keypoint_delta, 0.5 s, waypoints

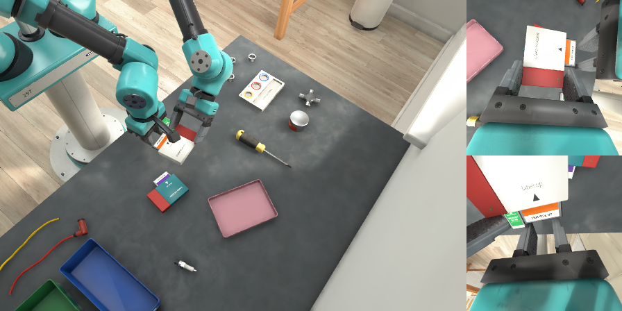R -171 764 474, 1 100 -1, -49 0 -87, 30. L -75 753 479, -38 67 -64, -87 -1 50, 70. Camera 1708, 6 88 48, 100 -7 0

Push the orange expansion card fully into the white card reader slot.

R422491522501501499500501500 L538505465530499468524500504
